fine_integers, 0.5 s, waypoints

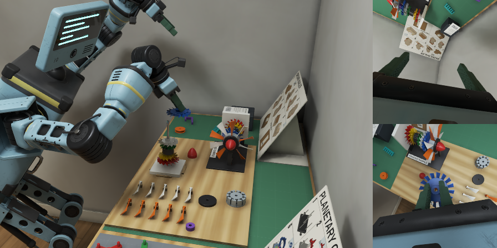R 604 -259 1064, 51 18 -84, 31 -95 -1, 20. L 603 48 1267, 71 0 -71, 0 100 0, 110. Base. Camera 493 -1432 1503, 11 91 -39, 99 -11 2
60433,-25910,106363,-28877,-4577,-8433,1969,60304,4767,126694,-18,23569,10,11000,0,0,0

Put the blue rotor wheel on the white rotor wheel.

57130,-22993,103379,-28887,-4710,-8316,0,60287,4771,126704,-18,23567,8,11000,23,10,3
